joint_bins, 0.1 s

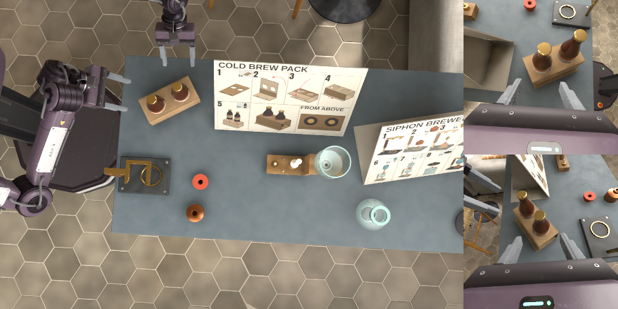R joints 31 6 -68 108 -66 -100 -51, 397 95 178, 70 7 -71, 10 -100 0, 72. L joints 96 58 -123 90 -36 28 -131, 527 231 149, 10 -57 -82, -98 -18 0, 72. Torso joints 775. Camera 769 -129 1436, -2 9 -100, 98 19 -1

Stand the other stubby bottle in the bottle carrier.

done
